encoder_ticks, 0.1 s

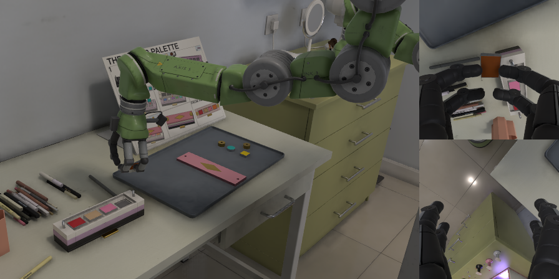R joints 10 -35 89 55 127 140 63, 436 -259 203, 0 0 -100, 60 80 0, 126, tips 18 -74 147, 18 74 147, -18 74 147, -18 -74 147. L joints 30 1 62 28 27 -104 -5, 495 464 101, 2 12 -99, -99 14 0, 20, tips 18 19 131, 18 -17 130, -18 -13 129, -18 14 129. Torso joints 764. Base. Camera -418 964 695, 69 -57 -44, -61 -79 6
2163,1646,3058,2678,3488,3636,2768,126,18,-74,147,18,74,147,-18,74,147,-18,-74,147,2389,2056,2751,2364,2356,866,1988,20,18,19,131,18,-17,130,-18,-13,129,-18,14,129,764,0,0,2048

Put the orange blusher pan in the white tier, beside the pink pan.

2163,1646,3057,2678,3488,3636,2768,126,18,-74,147,18,74,147,-18,74,147,-18,-74,147,2433,2040,2775,2360,2359,851,2052,5,18,16,129,18,-13,129,-18,-13,129,-18,14,129,764,0,0,2048
